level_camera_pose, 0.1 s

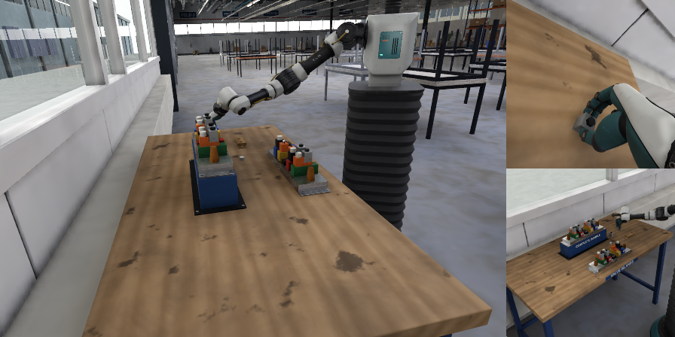R -221 413 1409, 0 100 0, -96 0 27, 21, tips 16 30 124, 24 66 125, 7 65 125, -10 40 63, -21 40 56. Base. Camera 1327, -1 37 93, 100 4 0
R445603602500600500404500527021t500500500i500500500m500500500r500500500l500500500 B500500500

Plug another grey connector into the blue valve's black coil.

R445603602500600500404500527006t504534485i498483494m499482492r500500498l500500498
